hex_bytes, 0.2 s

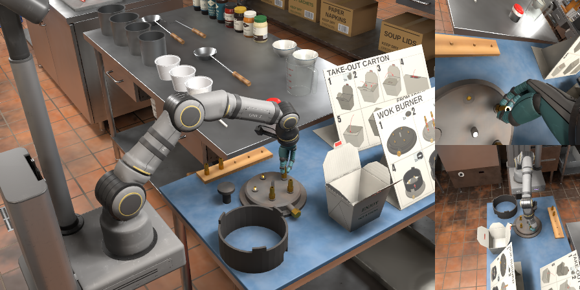R 156 954 1294, -19 93 -31, 47 36 80, 11, tips 12 29 105, 20 50 105, 5 54 105. Base. Camera 1906, -3 55 83, 100 5 0

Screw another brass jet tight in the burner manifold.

8008008067F99F4D4AFFF800800800800800800800800800800800800
